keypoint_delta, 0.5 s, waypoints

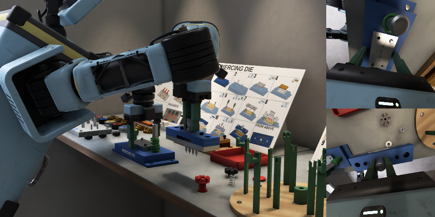R 73 241 1268, 1 100 0, 51 0 -86, 24. L -60 339 1501, 0 100 -1, 86 0 50, 75. Base. Camera 384, 0 15 99, 100 0 0

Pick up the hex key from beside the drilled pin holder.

R499494500512499480488499521 L502465500 B500500500
